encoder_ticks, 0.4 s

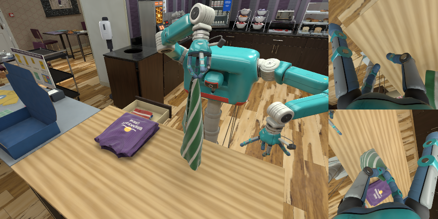R joints 115 19 -55 57 -96 97 -54, 525 45 1334, 41 17 -89, 45 -89 3, 0, tips 0 -4 121, 96 0 108, 0 9 122, -95 0 110. L joints 61 77 -65 114 -92 82 63, 407 348 984, -1 0 -100, 97 23 -1, 24, tips 0 19 123, 95 0 110, 0 -19 123, -96 0 108. Torso joints 510. Base. Camera 1112 255 1590, -71 -44 -55, -51 86 -2
3360,2269,1420,2691,954,3152,1435,0,0,-4,121,96,0,108,0,9,122,-95,0,110,2742,2927,1314,3346,1002,2982,2767,24,0,19,123,95,0,110,0,-19,123,-96,0,108,510,0,0,2048

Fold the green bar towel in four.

3363,2256,1415,2693,958,3137,1282,0,0,1,119,96,0,109,0,-1,117,-97,0,109,2742,2927,1314,3346,1002,2981,2767,25,0,19,123,97,0,108,0,-19,123,-96,0,108,510,0,0,2048
